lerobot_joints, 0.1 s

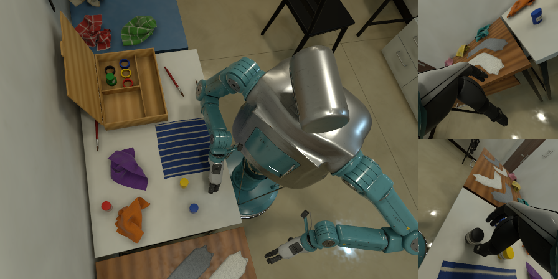R joints 1 28 -38 142 10 -82 14, 301 -95 74, 0 -1 -100, 81 59 0, 64, tips 15 8 124, 21 86 126, 4 86 125. L joints -15 70 -12 144 24 -58 47, 328 271 93, -1 -1 -100, -97 25 1, 96, tips 15 12 123, 21 -106 124, 4 -106 125. Torso joints 302. Base. Camera 631 -21 1275, -35 -16 -92, -67 73 12
{"right_j1.pos": 0.9, "right_j2.pos": 28.1, "right_j3.pos": -37.5, "right_j4.pos": 141.9, "right_j5.pos": 9.8, "right_j6.pos": -81.7, "right_j7.pos": 14.5, "right_grip.pos": 66, "right_thumb_x.pos": 14.8, "right_thumb_y.pos": 7.6, "right_thumb_z.pos": 124.4, "right_index_x.pos": 21.2, "right_index_y.pos": 86.1, "right_index_z.pos": 125.8, "right_middle_x.pos": 3.6, "right_middle_y.pos": 86.2, "right_middle_z.pos": 125.3, "left_j1.pos": -15.3, "left_j2.pos": 69.9, "left_j3.pos": -12.3, "left_j4.pos": 143.7, "left_j5.pos": 24.4, "left_j6.pos": -57.9, "left_j7.pos": 47.3, "left_grip.pos": 100, "left_thumb_x.pos": 15.2, "left_thumb_y.pos": 11.9, "left_thumb_z.pos": 123.1, "left_index_x.pos": 21.2, "left_index_y.pos": -105.6, "left_index_z.pos": 124.3, "left_middle_x.pos": 4.1, "left_middle_y.pos": -106.2, "left_middle_z.pos": 125.3, "t1.pos": 301.9, "forward.pos": 0.0, "left.pos": 0.0, "turn_left.pos": 0.0}

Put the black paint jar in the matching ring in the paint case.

{"right_j1.pos": -1.8, "right_j2.pos": 28.3, "right_j3.pos": -39.1, "right_j4.pos": 137.3, "right_j5.pos": 7.5, "right_j6.pos": -75.1, "right_j7.pos": 14.0, "right_grip.pos": 66, "right_thumb_x.pos": 14.9, "right_thumb_y.pos": 8.0, "right_thumb_z.pos": 124.3, "right_index_x.pos": 21.2, "right_index_y.pos": 85.5, "right_index_z.pos": 125.8, "right_middle_x.pos": 3.6, "right_middle_y.pos": 85.5, "right_middle_z.pos": 125.3, "left_j1.pos": -15.3, "left_j2.pos": 69.9, "left_j3.pos": -12.3, "left_j4.pos": 143.7, "left_j5.pos": 24.4, "left_j6.pos": -57.9, "left_j7.pos": 47.3, "left_grip.pos": 100, "left_thumb_x.pos": 15.2, "left_thumb_y.pos": 11.9, "left_thumb_z.pos": 123.1, "left_index_x.pos": 21.2, "left_index_y.pos": -105.6, "left_index_z.pos": 124.3, "left_middle_x.pos": 4.1, "left_middle_y.pos": -106.1, "left_middle_z.pos": 125.3, "t1.pos": 301.9, "forward.pos": 0.0, "left.pos": 0.0, "turn_left.pos": 0.0}
